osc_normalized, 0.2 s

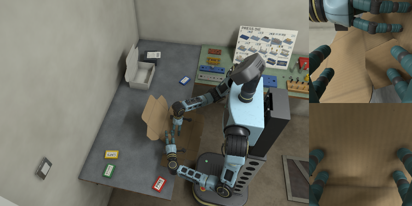R 393 -69 16, 1 0 -100, 0 100 0, 98, tips 18 -57 131, 19 57 131, -19 57 131, -19 -57 131. L 425 61 90, 31 -94 -11, -3 10 -99, 80, tips 18 48 131, 19 -48 131, -19 -47 131, -19 48 131. Base. Camera 249 813 1462, 19 -58 -79, -97 -24 -6

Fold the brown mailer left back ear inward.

[0.000, 0.000, 0.000, 0.000, 0.000, 0.000, -0.75, 0.000, 0.000, 0.000, 0.000, 0.000, 0.000, 0.000, 0.000, 0.000, 0.000, 0.000, 0.000, 0.012, -0.129, -0.037, -0.004, 0.008, 0.076, -0.43, 0.000, 0.000, 0.000, 0.000, 0.000, 0.000, 0.000, 0.000, 0.000, 0.000, 0.000, 0.000, 0.000, 0.000, 0.000]
